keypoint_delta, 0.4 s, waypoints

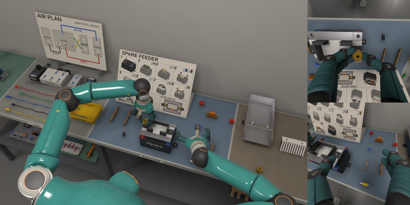R 140 1011 657, -2 57 82, 100 0 3, 113, tips 0 -66 145, 12 64 147, -12 64 146. L -75 1042 751, -1 100 -1, -94 0 35, 14, tips 0 16 145, 12 -16 146, -12 -16 146. Base. Camera 2054, -2 77 64, 100 3 0

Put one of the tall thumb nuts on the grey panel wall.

R500500500496500500505500501i500499500m500501500 L501502501518501503481501498t500484492i500513495m500514495 B500500500
